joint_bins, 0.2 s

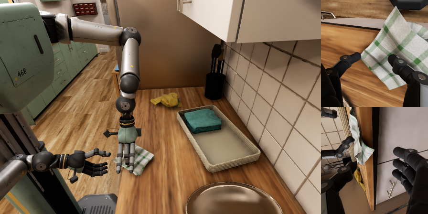R joints -4 24 -101 99 83 -11 -166, 266 -15 912, 91 23 -35, -35 -7 -94, 65, tips 0 -42 145, 23 41 147, 0 41 147, -23 41 147. L joints 79 20 -113 108 -47 -15 79, 387 -43 955, -2 -35 -94, 2 94 -35, 48, tips 0 34 145, 23 -101 130, 0 -32 147, -23 -100 131. Torso joints 917. Base. Camera 524 -529 1524, 0 84 -55, 100 -3 -4

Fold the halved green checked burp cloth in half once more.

128 128 128 128 128 128 128 136 128 127 128 128 129 128 128 129 128 128 129 128 128 128 128 128 128 129 128 97 128 128 128 128 128 128 128 128 128 128 128 128 128 128 128 128
